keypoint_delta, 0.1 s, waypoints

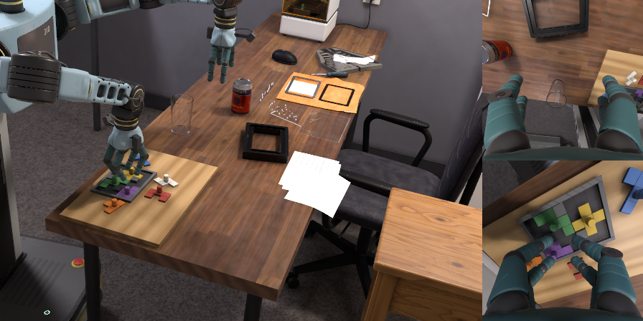R -222 840 1320, -1 100 2, 69 0 72, 26, tips 19 -21 131, 19 21 131, -19 21 131, -19 -21 131. L 4 668 1642, 0 100 0, -17 0 -99, 112, tips 19 66 131, 19 -66 131, -19 -66 131, -19 66 131. Base. Camera 1659, 5 51 86, 100 -9 0

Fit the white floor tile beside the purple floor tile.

R587499531528501479476501513t500500500i500500500m500499499r500500500 L500500500 B500500500
